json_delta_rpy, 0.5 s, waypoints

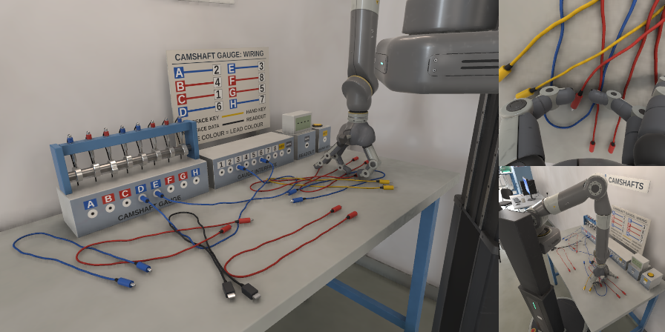R 175 -372 863, 0 0 -100, 86 -51 0, 20, tips 0 -23 158, 30 122 159, 0 20 160, -30 124 157. Base. Camera 230 698 1255, 25 -91 -33, -97 -25 -4

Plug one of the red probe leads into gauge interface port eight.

{"arm": {"position": {"x": -0.3, "y": 0.1, "z": -5.2}, "rotation": {"roll": -0.2, "pitch": 0.0, "yaw": 0.0}, "grip": 0.12, "thumb": {"thumb_x": 0.0, "thumb_y": 2.3, "thumb_z": 0.1}, "index": {"index_x": 0.0, "index_y": 3.1, "index_z": -3.1}, "middle": {"middle_x": 0.0, "middle_y": -2.4, "middle_z": 0.1}, "ring": {"ring_x": 0.0, "ring_y": 0.1, "ring_z": 0.7}}}
